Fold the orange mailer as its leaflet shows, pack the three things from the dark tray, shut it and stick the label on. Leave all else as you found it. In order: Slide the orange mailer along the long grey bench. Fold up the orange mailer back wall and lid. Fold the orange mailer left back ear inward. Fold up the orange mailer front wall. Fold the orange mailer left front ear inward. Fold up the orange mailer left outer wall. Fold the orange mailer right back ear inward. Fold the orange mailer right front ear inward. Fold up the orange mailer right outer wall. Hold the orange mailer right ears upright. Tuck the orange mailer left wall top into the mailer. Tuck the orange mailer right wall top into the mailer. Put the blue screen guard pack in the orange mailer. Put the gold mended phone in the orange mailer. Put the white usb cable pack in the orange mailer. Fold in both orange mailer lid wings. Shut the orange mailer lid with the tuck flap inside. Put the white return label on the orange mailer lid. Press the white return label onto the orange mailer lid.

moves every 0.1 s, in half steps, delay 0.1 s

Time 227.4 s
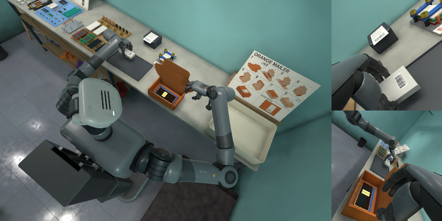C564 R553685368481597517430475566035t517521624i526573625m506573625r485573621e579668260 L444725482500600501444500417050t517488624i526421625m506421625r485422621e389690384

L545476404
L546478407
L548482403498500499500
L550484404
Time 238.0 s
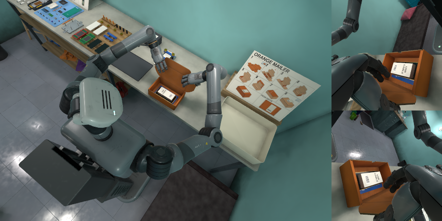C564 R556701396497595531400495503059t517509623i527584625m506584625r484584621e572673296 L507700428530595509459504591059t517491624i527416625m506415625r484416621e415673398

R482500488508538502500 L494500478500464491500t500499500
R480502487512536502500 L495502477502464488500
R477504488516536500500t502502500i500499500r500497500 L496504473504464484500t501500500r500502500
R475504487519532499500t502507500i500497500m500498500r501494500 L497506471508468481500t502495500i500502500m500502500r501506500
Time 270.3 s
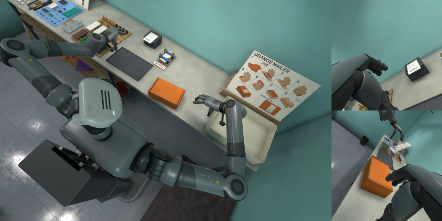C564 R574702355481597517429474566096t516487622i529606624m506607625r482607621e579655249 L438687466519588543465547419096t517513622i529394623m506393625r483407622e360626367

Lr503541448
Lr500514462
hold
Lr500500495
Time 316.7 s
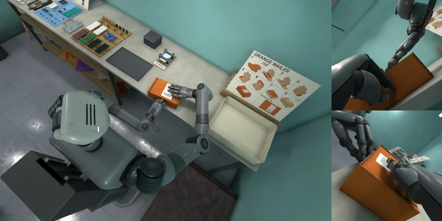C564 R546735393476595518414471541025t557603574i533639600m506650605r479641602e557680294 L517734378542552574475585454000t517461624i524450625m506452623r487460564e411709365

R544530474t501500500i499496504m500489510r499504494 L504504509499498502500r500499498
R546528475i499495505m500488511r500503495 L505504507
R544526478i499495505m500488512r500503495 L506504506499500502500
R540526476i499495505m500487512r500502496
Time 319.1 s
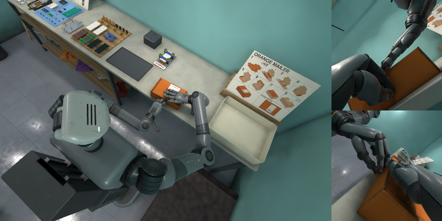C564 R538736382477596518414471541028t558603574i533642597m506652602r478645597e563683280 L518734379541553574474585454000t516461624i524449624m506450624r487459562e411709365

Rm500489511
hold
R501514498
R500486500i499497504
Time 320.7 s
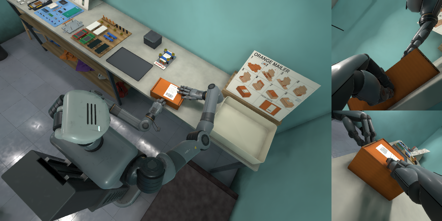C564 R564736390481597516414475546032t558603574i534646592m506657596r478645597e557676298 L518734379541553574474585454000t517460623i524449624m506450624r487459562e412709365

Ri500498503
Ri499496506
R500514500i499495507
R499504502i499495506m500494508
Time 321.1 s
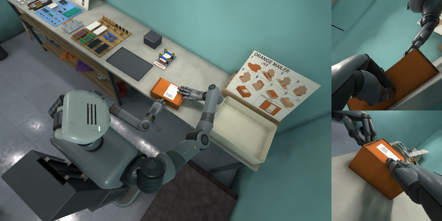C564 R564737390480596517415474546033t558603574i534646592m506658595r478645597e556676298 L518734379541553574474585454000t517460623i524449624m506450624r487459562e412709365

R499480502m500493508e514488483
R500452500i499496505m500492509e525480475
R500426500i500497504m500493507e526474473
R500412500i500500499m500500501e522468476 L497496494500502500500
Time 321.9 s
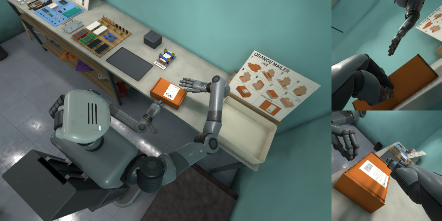C564 R563709390483597515414478546028t558603574i533643596m506652602r478645597e564667292 L513730373545553572472585455000t517460623i524448625m506450624r487459562e407708367

R500466500i500500499 L462480507t500507500i501491500m500490501r500501505
R500490500i500499500 L462482511t500503501i500495500m500494501
Ri500500499 L464482512t500507500i501492500m500492500
L464480512t500503500i500497500m500497500
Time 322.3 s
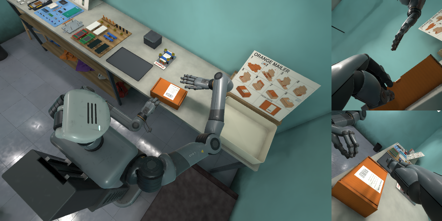C564 R563705390483597515414478546028t558603574i533642597m506653602r478645597e565665291 L506726374546553571471585455007t517465624i524442625m506442625r487460566e400705369

L464480512t500507500i501493500m500493500
R500502500 L464480512t500503500i500498500m500498500
Ri500500501 L464482512t500507500i501493500m500494500e468476512
L464482512t500502500i500498500m500498500e468474512
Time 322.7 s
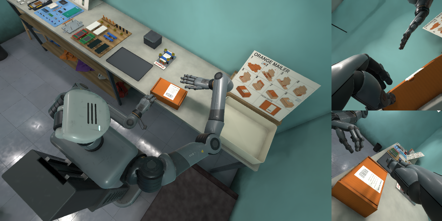C564 R563705390483597515414477546028t558603574i533643596m506653602r478645597e565665292 L497721377546553571471585455020t516471624i525435625m506435625r487460567e390699372

L464480512t500506500i501493500m500493500e467472510
L464480512t500502500i500498500m500497500
L464482512t500507500i501494500m500494500
Ri500500499 L465482510t500503500i500498500m500498500
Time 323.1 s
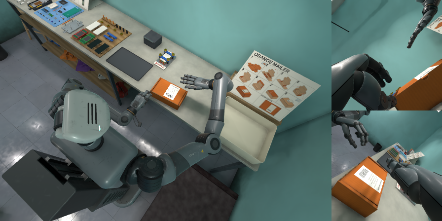C564 R563705390483597515414477546028t558603574i533643597m506653602r478645597e565665292 L490717380546553571471585455030t516476624i526430625m506430625r487460567e383693373

L467482510t500506500i501494500m500495500
Ri500500499 L475486509m500496500
L485494506
Li500499500
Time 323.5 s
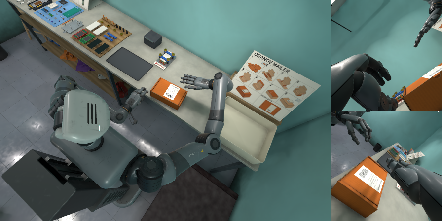C564 R563705390483597515414477546028t558603574i533642596m506653602r478645597e565665292 L484714381546553571471585455040t516481624i526424625m506425625r487460567e377689374

hold
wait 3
L499498497
L498496495
L497496494
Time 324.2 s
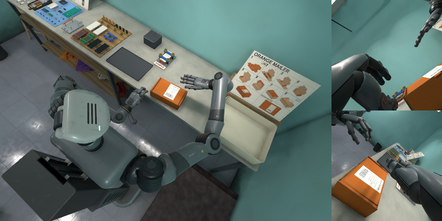C564 R563705390483597515414477546028t558603574i533643596m506653602r478645597e565665292 L484714381546553572471585455042t516482624i526424625m506424625r487460567e377689374

hold
L498498499
hold
hold
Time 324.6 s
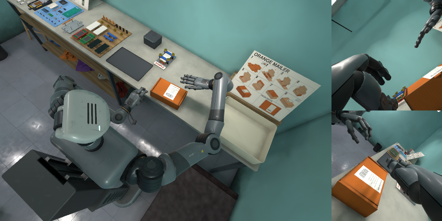C564 R563705390483597515414477546028t558603574i533643596m506653602r478645597e565665292 L484713380546553571471585455042t516482624i526424625m506424625r487460567e377689373

hold
hold
hold
hold
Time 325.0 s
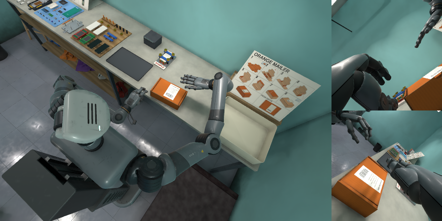C564 R564705390483597515414477546028t558603574i533643596m506653602r478645597e565665292 L484713380546553572471585455042t516482624i526424625m506424625r487460567e377689373

hold
hold
hold
hold
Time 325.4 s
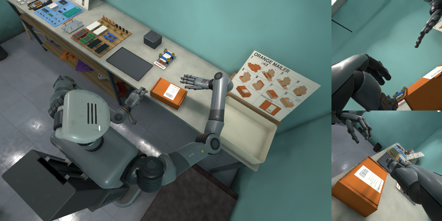C564 R564705390483597515414477546028t558603574i533643596m506653602r478645597e565665292 L484713380546553572471585455042t516482624i526424625m506424625r487460567e377689373

done
